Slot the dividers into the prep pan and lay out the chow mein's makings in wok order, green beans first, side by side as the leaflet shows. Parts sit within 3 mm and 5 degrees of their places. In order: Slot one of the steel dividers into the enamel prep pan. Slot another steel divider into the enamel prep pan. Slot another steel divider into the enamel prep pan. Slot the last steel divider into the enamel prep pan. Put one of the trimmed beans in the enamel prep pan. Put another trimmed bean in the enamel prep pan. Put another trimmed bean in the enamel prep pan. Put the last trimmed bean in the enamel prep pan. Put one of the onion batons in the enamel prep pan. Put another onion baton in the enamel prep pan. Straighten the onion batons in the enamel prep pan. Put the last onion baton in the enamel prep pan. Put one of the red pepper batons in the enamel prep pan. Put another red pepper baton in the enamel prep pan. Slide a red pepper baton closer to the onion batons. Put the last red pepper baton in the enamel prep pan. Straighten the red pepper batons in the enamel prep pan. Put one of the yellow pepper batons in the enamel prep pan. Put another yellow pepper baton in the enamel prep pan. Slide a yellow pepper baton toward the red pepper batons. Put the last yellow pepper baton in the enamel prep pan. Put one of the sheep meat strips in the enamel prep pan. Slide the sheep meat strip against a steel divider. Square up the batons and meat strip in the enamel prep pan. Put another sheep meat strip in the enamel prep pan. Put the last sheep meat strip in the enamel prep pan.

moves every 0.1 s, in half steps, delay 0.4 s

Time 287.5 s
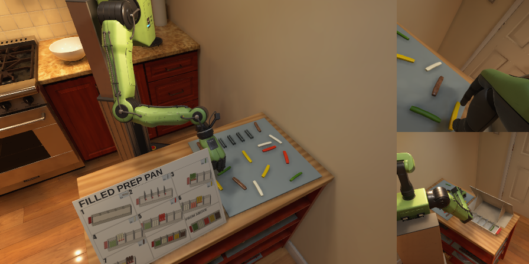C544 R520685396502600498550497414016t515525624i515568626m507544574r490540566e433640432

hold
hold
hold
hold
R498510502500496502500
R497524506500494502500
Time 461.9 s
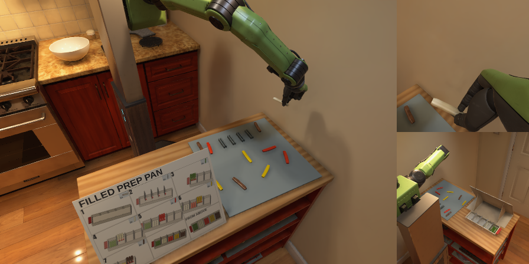C544 R587646441491599509577501563001t515534624i516554626m506545565r490542558e519554433

R433570490482502498500
R437562489485508494500
R447552492487512492500
R456540495491514493500
R470528499495512493500
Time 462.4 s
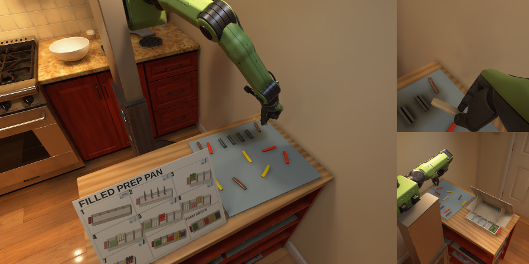C544 R568667437489599494576512564001t515534624i516554626m506545565r490542558e512560428

R480518502496508496500
R490508501
hold
hold
hold
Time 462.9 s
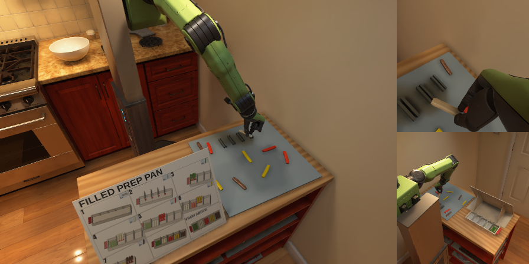C544 R556679435494599486583513554001t515534624i516554626m506545565r490542558e502566424

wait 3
R500500500
hold
hold
B500500495
B500500483
B500500472
R496500498 B500500471
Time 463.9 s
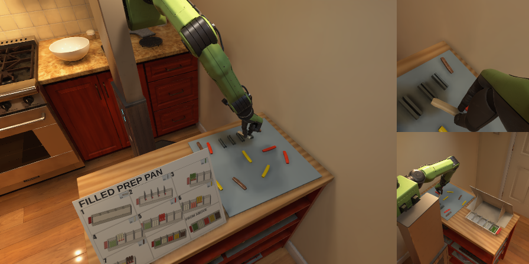C544 R555679435494599486584513553001t515534624i516554626m506545565r490542558e502567424

B500500482
B497500495
B490500501
R502498502 B482500502
B473500501
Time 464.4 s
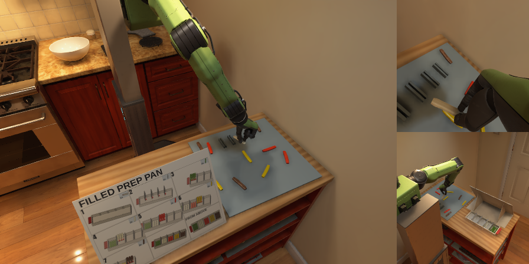C544 R547680425493599486587513547001t515534624i516554626m506545565r490542558e493567418

B465500500
B458500500
B452500500
B447500500
B441500500
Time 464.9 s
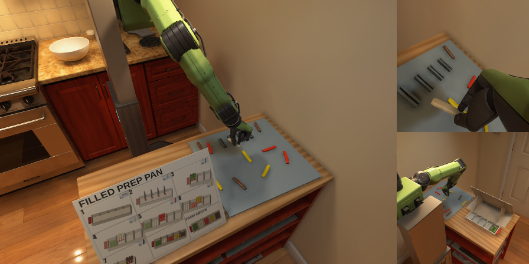C544 R538680421493599486587513547001t515534624i516554626m506545565r490542558e483566413

B437500500
B434500500
B432500500
Rt502507498i501492497 B430500500
B430500501
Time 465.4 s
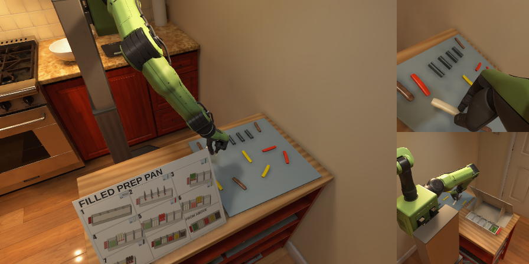C544 R510680408493599486587513547001t515534624i516554626m506545565r490542558e456567400

B431500501
B433500500
B436500500
B440500500
B445500500
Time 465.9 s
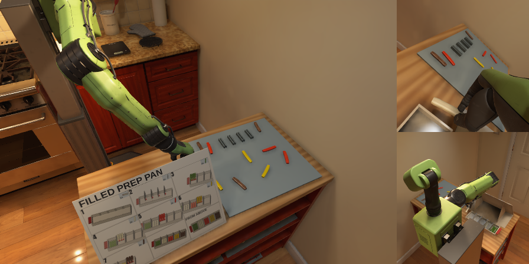C544 R476679391493599486587513547001t516533625i516554625m506545565r490542558e422567384

B451500500
B457500500
B464500500
B471500500
B479500500
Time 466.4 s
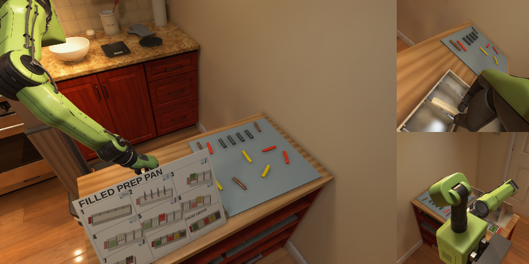C544 R447679377493599486587513547001t516533625i516554625m506545565r490542558e393567370

B487500500
hold
hold
B500500500
R500494500
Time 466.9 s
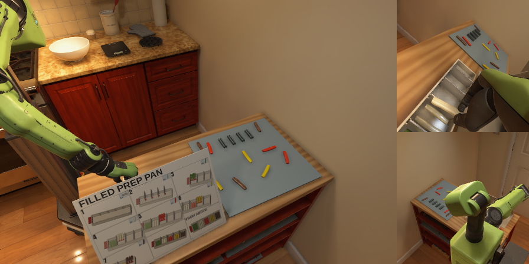C544 R434679371493599486587513547001t516533625i516554625m506545565r490542558e380567363

R498480500e500480500
R498464500e500466500
R498458502e498460500
R500464502e498464500
R500480502e500480500
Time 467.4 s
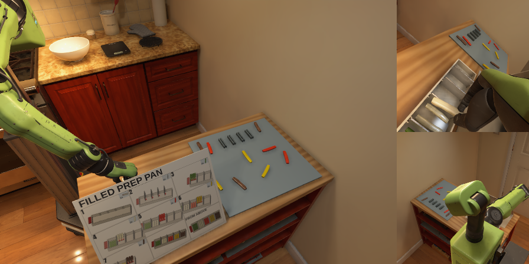C544 R434678371493599486587513547001t516533625i516554625m506545565r490542558e380565363

hold
hold
hold
hold
R500500500
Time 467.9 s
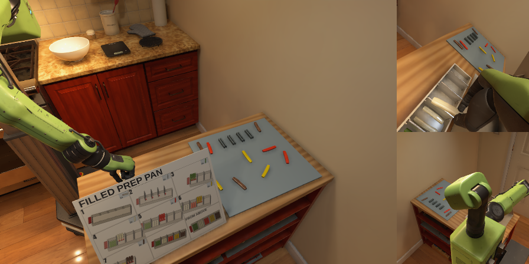C544 R434670371493599486587513547001t516533625i516554625m506545565r490542558e380558363

R498502496500500496500
R497508492499498492500
R495516489497498488500t500508498
R493526491498498482500
R488540499496498477500
R487552509494498477500
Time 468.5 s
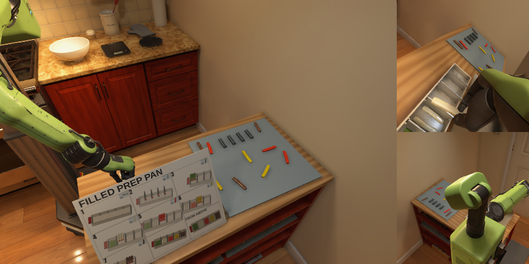C544 R434671370495599486587511547001t516533625i516554625m506545565r490542558e377560363

R488560515492498481500
R492560517492498483500
R499554512489500487500
R499546506489502491500
R498534504491502495500
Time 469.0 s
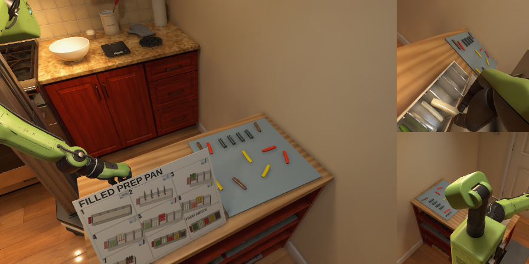C544 R432681370513598483587497549001t515533625i516554625m506545565r490542558e360580365

R498524504494502497500
R500512502
hold
R500500500
hold
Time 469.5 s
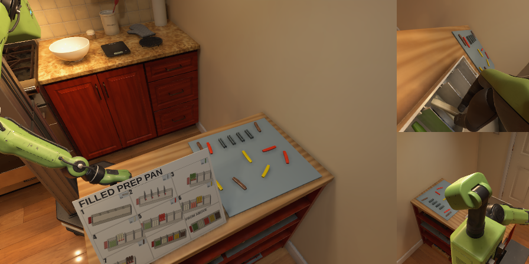C544 R431693372521595475587494549001t515533625i516554625m506545565r490542558e355593372

hold
R498500500504502498500
R496500500506504499500
hold
hold
R498498500500500500500
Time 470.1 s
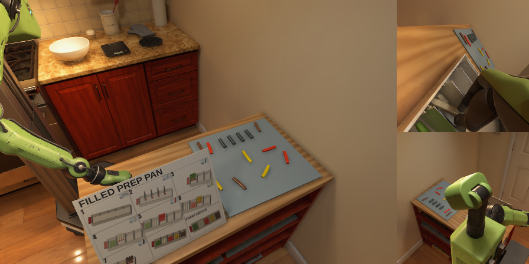C544 R431695372521594475587493548001t515533625i516554625m506545565r490542558e354595374

hold
R500500500t501506498i501495498
Rt500502500i500498500
Rt500499500i500501500
Rt500498500i500502500
Rt500497500i500503500
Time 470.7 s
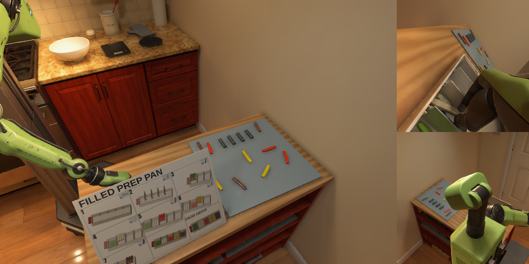C544 R431695372521595476588493547001t515533625i516554625m506545565r490542558e354595374

hold
hold
Rt500498500
hold
hold
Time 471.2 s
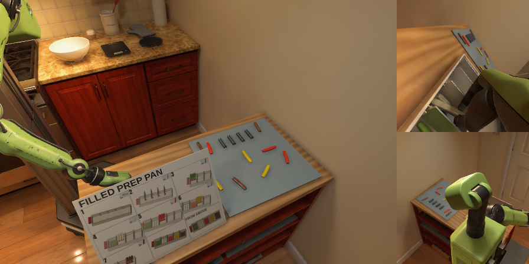C544 R431695372521595476588493547005t515531625i516556626m506545565r490542558e354595374

hold
Rt501498500i500500499
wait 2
Rt501497500
R500498500t501493500i499508500m500500502r500499502
R500488498502500500500t500488500i498511501m500498504r500499505
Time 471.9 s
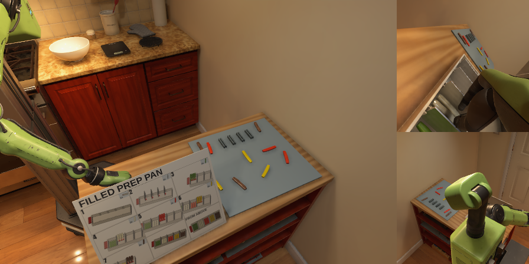C544 R431695372521595476588493547006t515530624i516557625m506545565r490542558e354595374

R500474496506498503500t500488500i499510501m500499504r500499505
R498458496507496507500t499490500i499507500m500500502r500499505
R496450498511496511500t500493500i500503500m500500502
R479456506518500516500t500501501i500501500m500500502r500500503
R458472511524506521500t500507500m500500502
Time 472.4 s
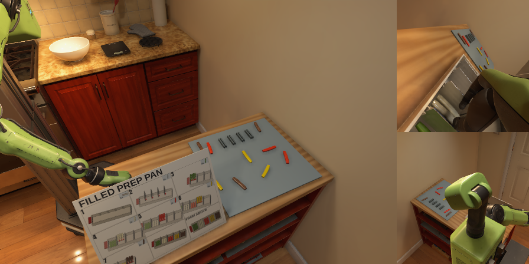C544 R431693371520595478588493547014t516524624i515565625m506543567r490541561e355592371

R442488512526512521500t500508500m500500502r500500501
R436498513524514521500m500500502
R436502511522516521500m500500502
R445504510520516518500m500500502
R455504507517514514500m500500502
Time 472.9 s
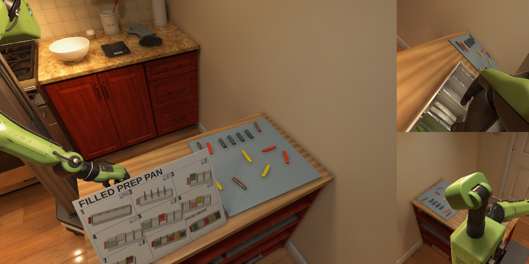C544 R426684372508599491588497547022t515519625i515569626m506543570r490540566e359578364

R463502506513512511500
R473500505509508509500
R481498504505506507500
R490500501504504504500
hold
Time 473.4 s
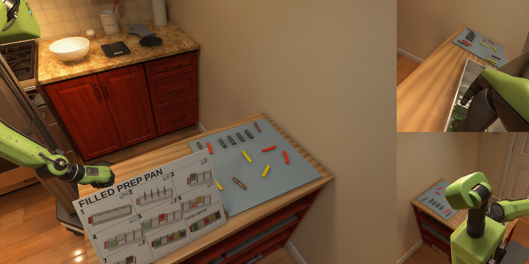C544 R409684376491599512594505532017t515524624i515569626m506543573r490540566e355573362

hold
hold
hold
hold
B504500500
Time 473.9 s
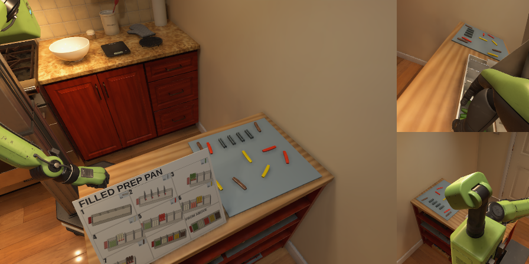C544 R405684377487598516595508529017t515524624i515569626m506543574r490540566e355572362

B512500500
B521500500
B529500500
B537500500
R504500502 B545500499
B551500499
B556500500
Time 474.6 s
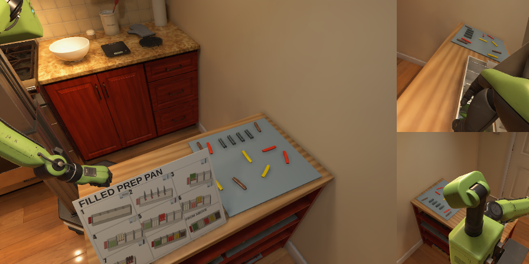C544 R410684379488598516595507529017t515524624i515569626m506543574r490540566e362572366

B561500500
B565500499
B567500499
B569500500
B570500500
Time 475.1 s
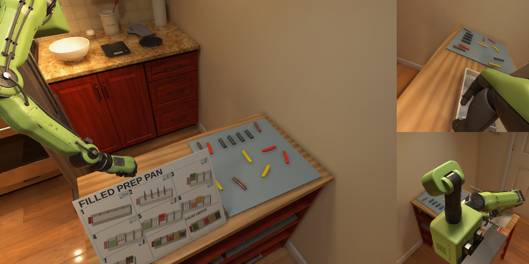C544 R432684390487598516595508529017t515524624i515569626m506543574r490540566e382572375

B569500499
B567500499
B564500500
B560500500
B555500499
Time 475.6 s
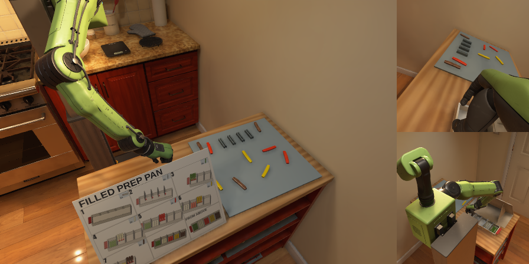C544 R469684407487598516596508529017t515524624i515569626m506543574r490540566e422572394

B550500499
B544500500
B536500500
B528500500
B520500500
